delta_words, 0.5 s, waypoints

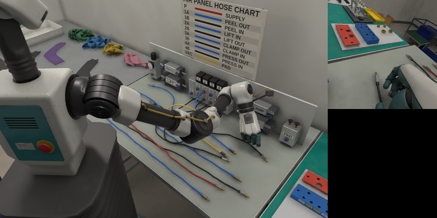R 333 812 754, 29 96 -4, -13 0 -99, 17, tips 17 24 106, 17 69 108, 6 44 74, -10 41 66, -21 39 60. Base. Camera 854, -5 63 78, 100 7 0

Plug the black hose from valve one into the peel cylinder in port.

R right 4 down 5 near 30 cw 11 tipright 1 open 1t500500500i500500500m500500500r500500499l500500500 B500500500
